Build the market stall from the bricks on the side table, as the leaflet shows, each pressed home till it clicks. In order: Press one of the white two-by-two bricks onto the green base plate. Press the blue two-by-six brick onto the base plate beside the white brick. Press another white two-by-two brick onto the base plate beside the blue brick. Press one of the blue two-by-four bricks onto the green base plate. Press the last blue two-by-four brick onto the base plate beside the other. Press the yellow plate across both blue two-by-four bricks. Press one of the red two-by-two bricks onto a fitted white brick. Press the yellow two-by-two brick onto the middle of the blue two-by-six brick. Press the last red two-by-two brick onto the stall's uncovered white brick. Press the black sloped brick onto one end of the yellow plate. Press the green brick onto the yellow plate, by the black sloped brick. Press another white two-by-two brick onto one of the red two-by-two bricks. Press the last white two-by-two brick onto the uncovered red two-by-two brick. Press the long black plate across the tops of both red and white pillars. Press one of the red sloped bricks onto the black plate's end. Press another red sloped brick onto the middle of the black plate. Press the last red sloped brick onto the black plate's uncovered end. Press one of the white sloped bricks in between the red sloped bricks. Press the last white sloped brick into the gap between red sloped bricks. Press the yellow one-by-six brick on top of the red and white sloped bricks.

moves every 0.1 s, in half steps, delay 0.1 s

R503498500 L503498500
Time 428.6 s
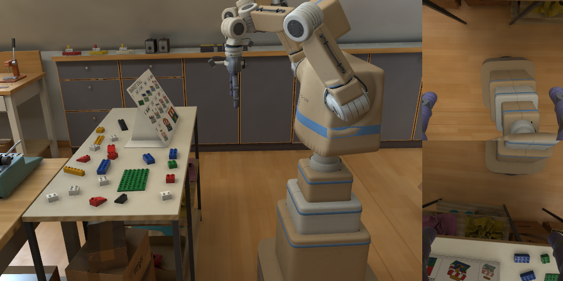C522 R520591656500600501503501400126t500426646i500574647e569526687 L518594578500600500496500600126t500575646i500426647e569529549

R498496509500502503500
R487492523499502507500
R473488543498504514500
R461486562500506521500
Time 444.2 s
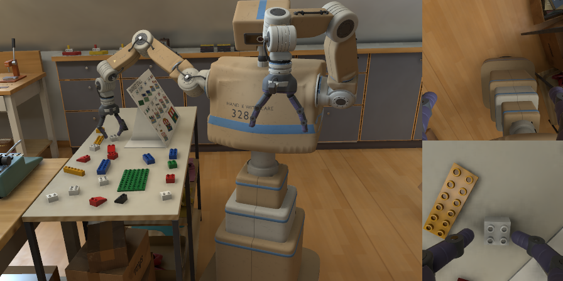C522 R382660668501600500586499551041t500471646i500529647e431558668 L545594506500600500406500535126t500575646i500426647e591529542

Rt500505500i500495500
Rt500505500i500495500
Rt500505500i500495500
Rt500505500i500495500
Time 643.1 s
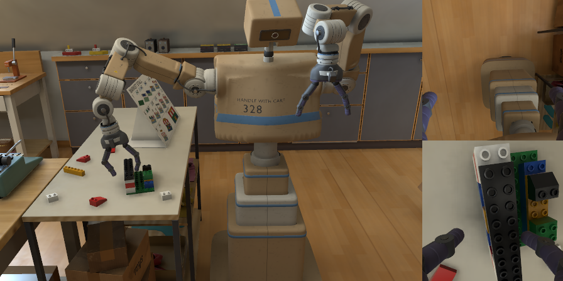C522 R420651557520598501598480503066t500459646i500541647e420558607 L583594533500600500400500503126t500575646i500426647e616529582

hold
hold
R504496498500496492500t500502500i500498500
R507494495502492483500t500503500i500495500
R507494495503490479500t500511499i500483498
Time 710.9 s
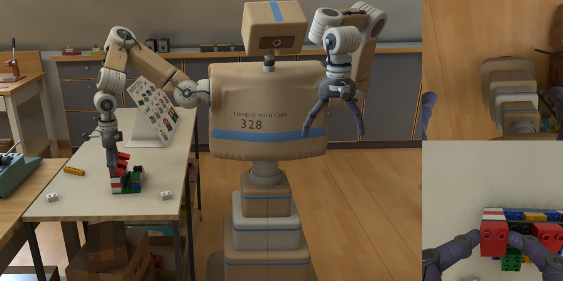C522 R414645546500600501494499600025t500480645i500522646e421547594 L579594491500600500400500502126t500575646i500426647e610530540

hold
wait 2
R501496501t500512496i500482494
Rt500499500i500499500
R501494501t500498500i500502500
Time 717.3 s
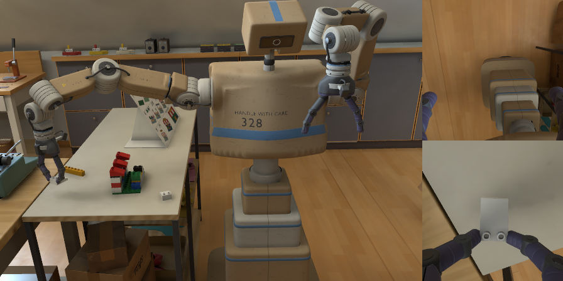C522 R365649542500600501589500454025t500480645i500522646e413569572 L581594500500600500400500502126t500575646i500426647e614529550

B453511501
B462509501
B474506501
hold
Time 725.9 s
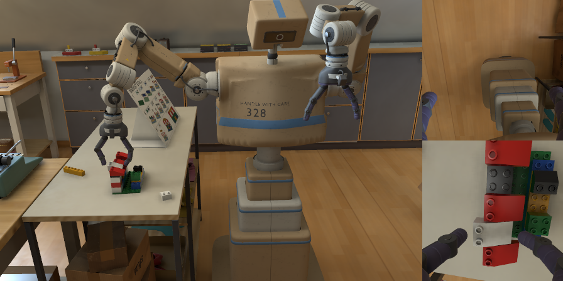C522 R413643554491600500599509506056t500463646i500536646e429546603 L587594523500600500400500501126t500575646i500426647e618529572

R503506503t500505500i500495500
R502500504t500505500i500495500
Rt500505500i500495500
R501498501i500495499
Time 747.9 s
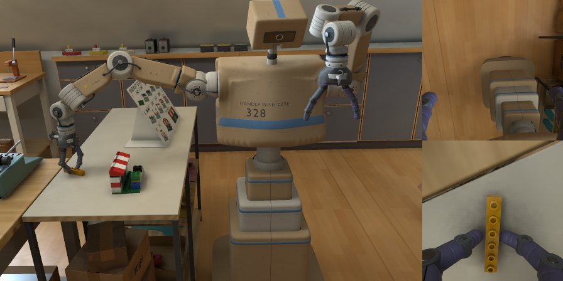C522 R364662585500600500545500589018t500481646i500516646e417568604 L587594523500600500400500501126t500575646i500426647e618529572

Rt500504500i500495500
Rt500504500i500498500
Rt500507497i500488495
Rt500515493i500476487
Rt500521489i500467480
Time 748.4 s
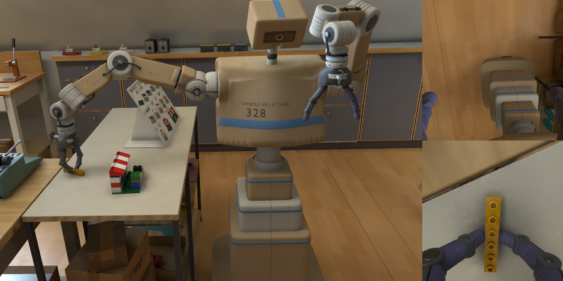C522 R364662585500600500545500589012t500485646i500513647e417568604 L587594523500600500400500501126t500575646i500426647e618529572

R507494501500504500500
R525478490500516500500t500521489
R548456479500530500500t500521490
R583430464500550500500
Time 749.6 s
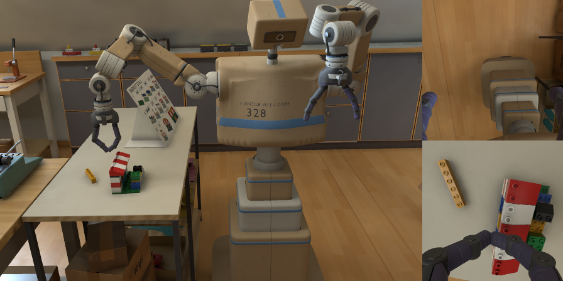C522 R407634565499600500599501514000t500491644i500503643e427548615 L587594523500600500400500501126t500575646i500426647e618530572

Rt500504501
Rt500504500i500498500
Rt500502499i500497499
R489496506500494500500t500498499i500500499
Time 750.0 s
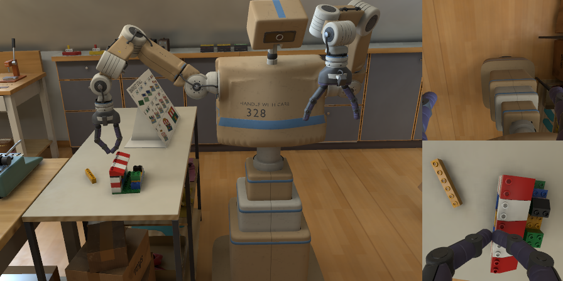C522 R408635564500600500599500513000t500492647i500506647e427548614 L587594523500600500400500501126t500575646i500426647e618529572

R472496513500484500500t500489500i500510500
R447512520499472501500t500483500i500519500
R424534528499460501500t500483500i500520500
R417556530500458500500
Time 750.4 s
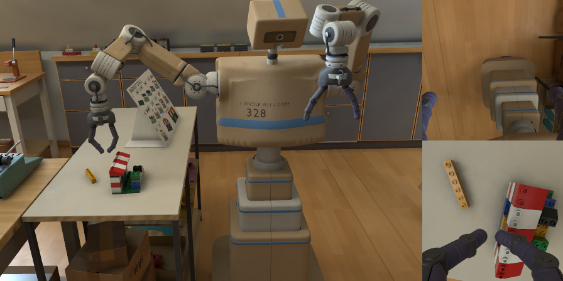C522 R401636566500600500597500524015t500482646i500514647e426548614 L587594523500600500400500501126t500575646i500426647e618529572

R424574528500462500500t500496500
R443572521500470503500
R467556516499480504500
R486532509
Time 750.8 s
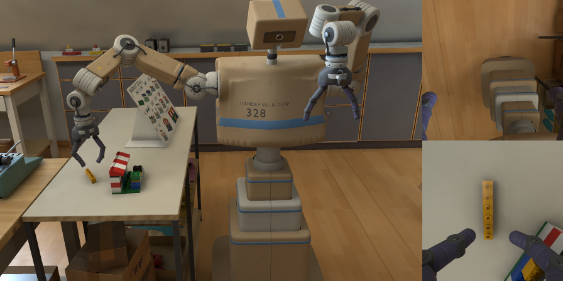C522 R385651572501600500587499550039t500472646i500527647e421557609 L587594523500600500400500501126t500575646i500426647e618530572

R497510503
hold
hold
R503500505500502500500
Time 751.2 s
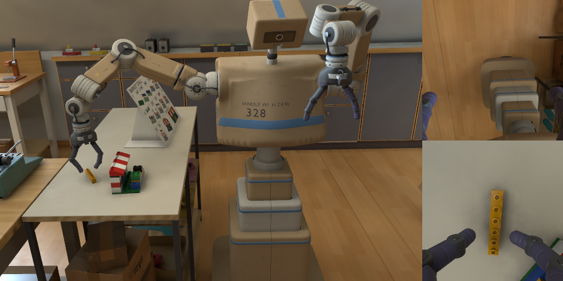C522 R383655573500600500585500553039t500472646i500528647e420560609 L587594523500600500400500501126t500575646i500426647e618529572

R505506510
R505514510500502500500
R503522505
R502524504
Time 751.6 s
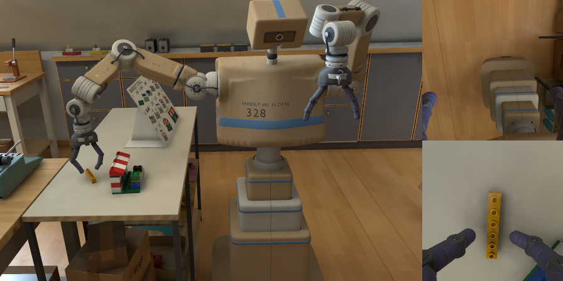C522 R383657574500600500585500552039t500472646i500528647e419561610 L587594523500600500400500501126t500575646i500426647e618529572

R501520501
R503510503
R503500503
hold
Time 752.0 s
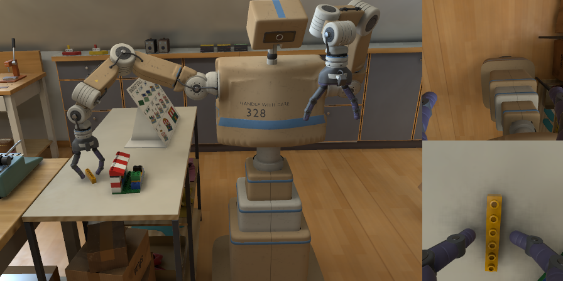C522 R383662574500600500586500552039t500472646i500528647e418564610 L587594523500600500400500501126t500575646i500426647e618529572

hold
R501496501
Rt500506500i500495500
hold
Rt500506500i500495500
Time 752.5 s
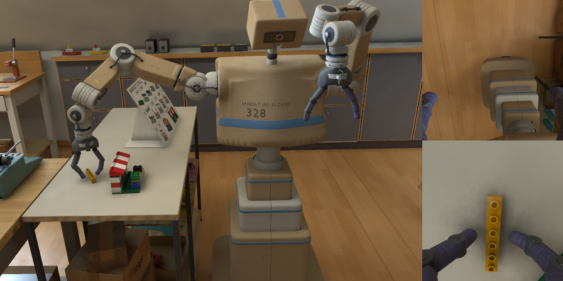C522 R383662574500600500586500552034t500475646i500526647e418564610 L587594523500600500400500501126t500575646i500426647e618529572

Rt500506500i500495500
Rt500506500i500495500
Rt500506500i500495500
Rt500506500i500495500
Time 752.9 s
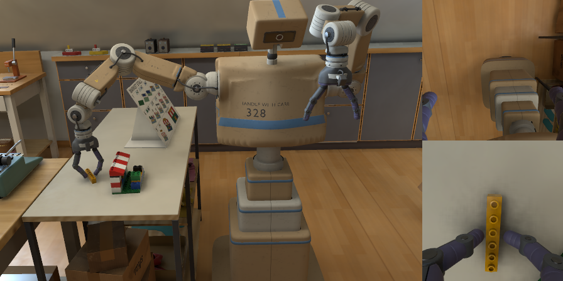C522 R383662574500600500586500552020t500483646i500520647e418564610 L587594523500600500400500501126t500575646i500426647e618529572

Rt500506500i500495500
Rt500506500i500495500
Rt500504498i500494498
Rt500512493i500481491
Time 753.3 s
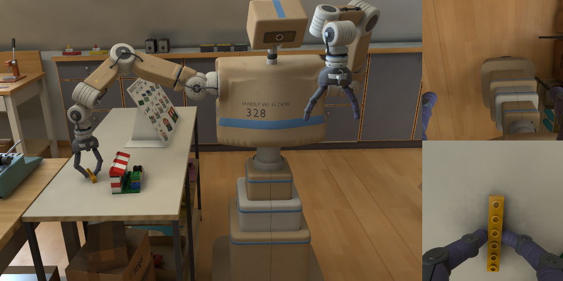C522 R383662574500600500586500552012t500488647i500517647e418564610 L587594523500600500400500501126t500575646i500426647e618529572

Rt500520488i500469483
Rt500522488i500467482
hold
hold
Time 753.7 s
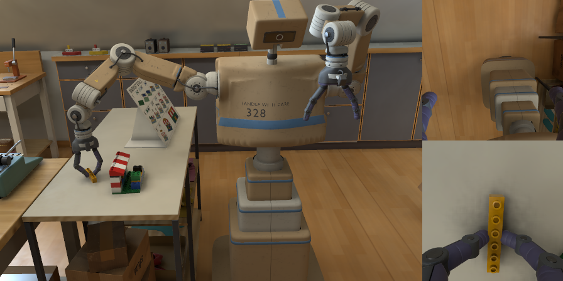C522 R383662574500600500586500552009t500489645i500515646e418564610 L587594523500600500400500501126t500575646i500426647e618529572

R504478501i500468482
R508458500500504500500
R529432491500514500500
R554412482500526500500
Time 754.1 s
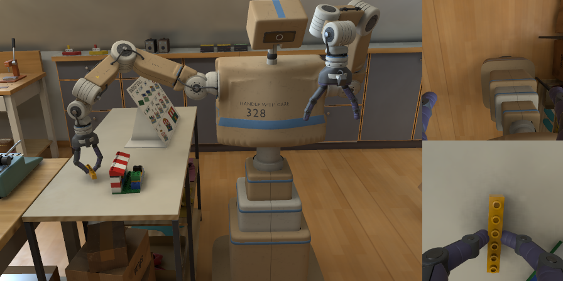C522 R385656573500600500587500549009t500489645i500515646e419561610 L587594523500600500400500501126t500575646i500426647e618529572

R579402472500538500500
R592404467501546499500
R589428467501544499500
R576462472500538497500
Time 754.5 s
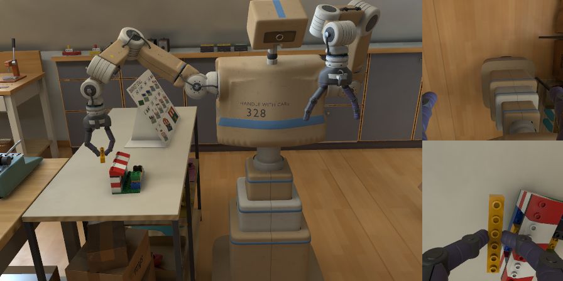C522 R401637566499600500597501523009t500489645i500515646e425550614 L587594523500600500400500501126t500575646i500426647e618529572

R553496480500526497500
R533516490500516497500
R517514496
hold
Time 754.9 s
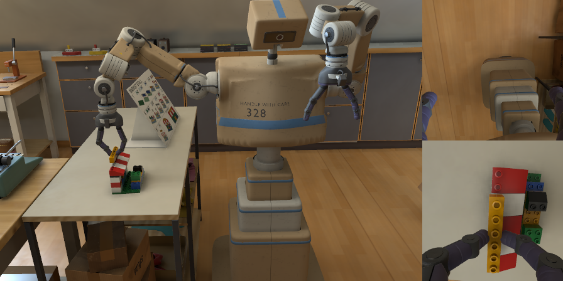C522 R411637562499600500600501506009t500489645i500515646e425550614 L587594523500600500400500501126t500575646i500426647e618530572

hold
hold
hold
R501504501500500497500
R500510503500502494500
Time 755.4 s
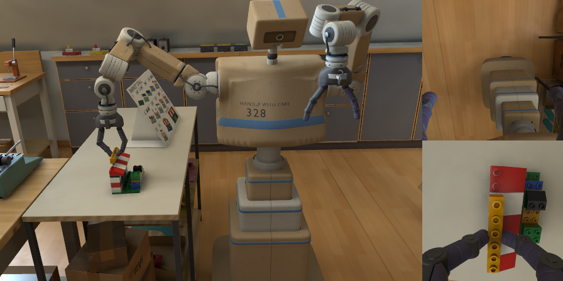C522 R411637562500600500600500506009t500489645i500515646e425550614 L587594523500600500400500501126t500575646i500426647e618529572

R500510503
R503506503
R504508504
R504514504
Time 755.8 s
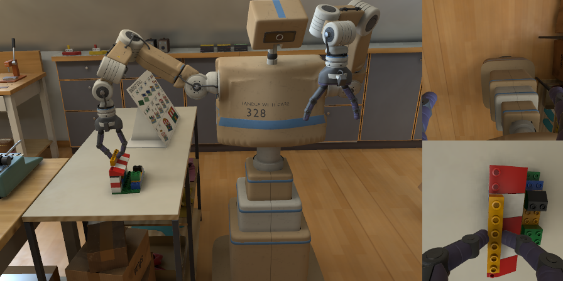C522 R411639562503600500600497505009t500489645i500515646e424552613 L587594523500600500400500501126t500575646i500426647e618529572

R504520504
R504522504
R504518504
R504516504
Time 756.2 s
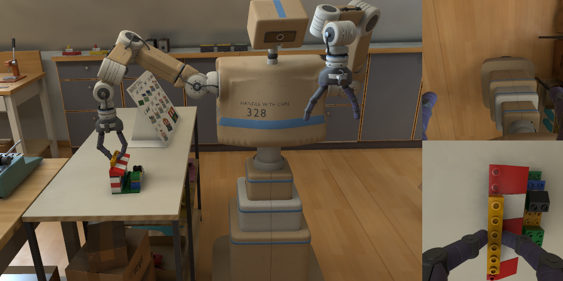C522 R411640562502600499600498505009t500489645i500514645e423553613 L587594523500600500400500501126t500575646i500426647e618530572

R503506503
R503496503
R503496503
hold
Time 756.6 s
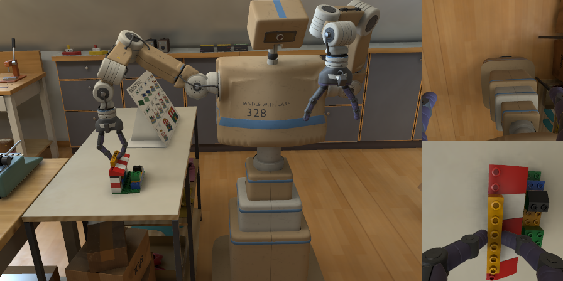C522 R411640562503600500600497505009t500489645i500514645e423553613 L587594523500600500400500501126t500575646i500426647e618530572

hold
R503496503t500512495i500483493
Rt500501500i500499500
R501494501t500498500i500502500
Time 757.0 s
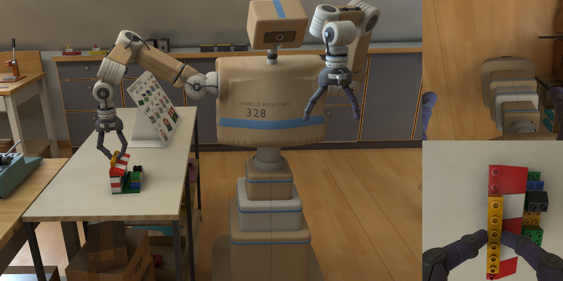C522 R411640562503600500600497505010t500488645i500515646e424552613 L587594523500600500400500501126t500575646i500426647e618530572

R501490501t500496500i500504500
R504476504t500488500i500510500
R510456509t500475500i500524500
R535432526500500503500t500467500i500532500
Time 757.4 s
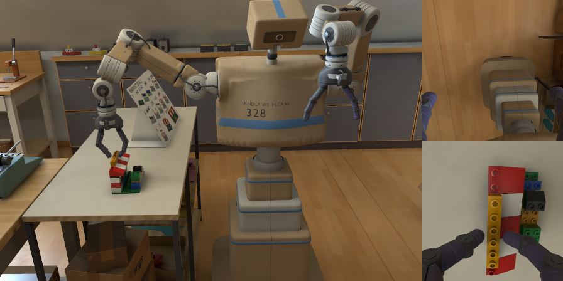C522 R411637563503600500600497505027t500479646i500522646e424551614 L587594523500600500400500501126t500575646i500426647e618529572

R562420542t500464500i500537500
R560426543500500503500t500464500i500533501
R543446530i500525500
R524470516t500489500
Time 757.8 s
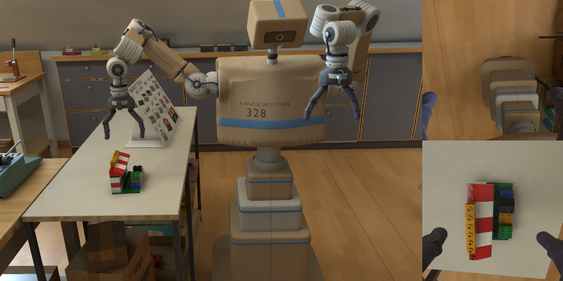C522 R422622570499600499600501505116t500433647i500565648e431544623 L587594523500600500400500501126t500575646i500426647e618529572

Rt500495499
hold
Rt500499500
hold
